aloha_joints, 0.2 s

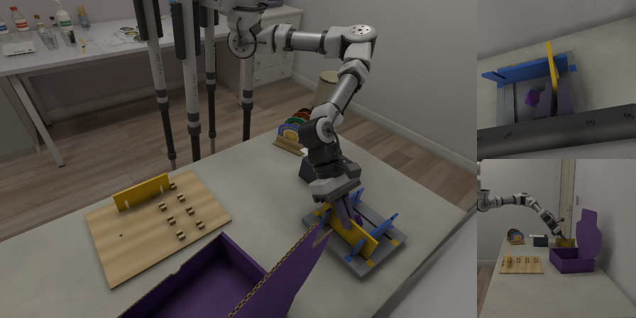R joints -25 98 105 105 131 62 -86, 836 -238 79, 68 -13 -73, -18 -98 0, 5. Torso joints 621. Base. Camera 911 -687 587, -53 53 -66, 69 72 3
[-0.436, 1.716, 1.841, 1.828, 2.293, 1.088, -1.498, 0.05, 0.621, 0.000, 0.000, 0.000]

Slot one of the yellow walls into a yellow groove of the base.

[-0.435, 1.707, 1.847, 1.825, 2.306, 1.086, -1.503, 0.00, 0.621, 0.000, 0.000, 0.000]
